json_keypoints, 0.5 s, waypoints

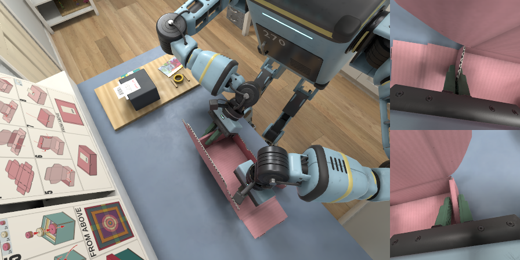R 514 17 42, 70 -14 -70, -24 -97 -4, 16. L 562 219 17, 25 -6 -97, -25 -97 0, 2. Camera 724 239 687, -28 -38 -88, -73 68 -6
{"right": {"points": [430.1, 34.5, 125.9, 518.3, 34.8, 42.5, 509.7, -0.1, 41.2]}, "left": {"points": [532.1, 226.4, 132.9, 558.9, 208.1, 16.8, 564.5, 229.6, 16.8]}}

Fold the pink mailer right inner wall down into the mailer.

{"right": {"points": [431.4, 27.8, 130.8, 518.7, 28.7, 47.3, 512.4, 2.8, 44.8]}, "left": {"points": [535.0, 225.0, 118.8, 558.8, 208.2, 2.0, 564.0, 227.5, 1.9]}}
